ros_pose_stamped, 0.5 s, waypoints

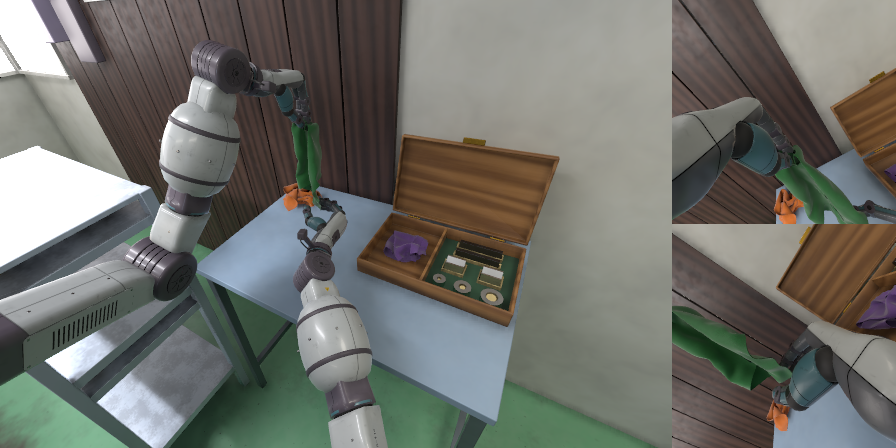R 895 181 1024, 50 87 1, 87 -50 0, 28, tips 22 33 153, 30 80 155, 6 83 154. L 924 209 1278, 38 -1 -93, -93 0 -38, 0, tips 21 -48 154, 30 -65 156, 5 -63 154. Base. Camera 289 -304 1554, 65 45 -61, 52 -85 -8
right_pose: {position: {x: 0.8952, y: 0.1813, z: 1.0243}, orientation: {x: -0.611, y: -0.351, z: -0.614, w: 0.355}}
right_gripper: {position: 0.0276}
right_thumb: {thumb_x: 0.0219, thumb_y: 0.0333, thumb_z: 0.1533}
right_index: {index_x: 0.0296, index_y: 0.0801, index_z: 0.1546}
right_middle: {middle_x: 0.0062, middle_y: 0.0825, middle_z: 0.1542}
left_pose: {position: {x: 0.9235, y: 0.2094, z: 1.2779}, orientation: {x: -0.693, y: 0.695, z: -0.141, w: 0.132}}
left_gripper: {position: 0.0000}
left_thumb: {thumb_x: 0.0208, thumb_y: -0.0479, thumb_z: 0.1535}
left_index: {index_x: 0.0303, index_y: -0.0649, index_z: 0.1555}
left_middle: {middle_x: 0.0053, middle_y: -0.0631, middle_z: 0.1544}
base: {forward: 0.0000, left: 0.0000, turn_left: 0.000}

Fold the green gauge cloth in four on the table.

right_pose: {position: {x: 0.8952, y: 0.1812, z: 1.0244}, orientation: {x: -0.611, y: -0.351, z: -0.614, w: 0.355}}
right_gripper: {position: 0.0118}
right_thumb: {thumb_x: 0.0214, thumb_y: 0.0413, thumb_z: 0.1533}
right_index: {index_x: 0.0296, index_y: 0.0705, index_z: 0.1547}
right_middle: {middle_x: 0.0063, middle_y: 0.0748, middle_z: 0.1542}
left_pose: {position: {x: 0.9235, y: 0.2092, z: 1.2778}, orientation: {x: -0.693, y: 0.695, z: -0.141, w: 0.132}}
left_thumb: {thumb_x: 0.0255, thumb_y: -0.0839, thumb_z: 0.1371}
left_index: {index_x: 0.0282, index_y: -0.0385, index_z: 0.1432}
left_middle: {middle_x: 0.0066, middle_y: -0.0525, middle_z: 0.1485}
base: {forward: 0.0000, left: -0.0001, turn_left: 0.000}
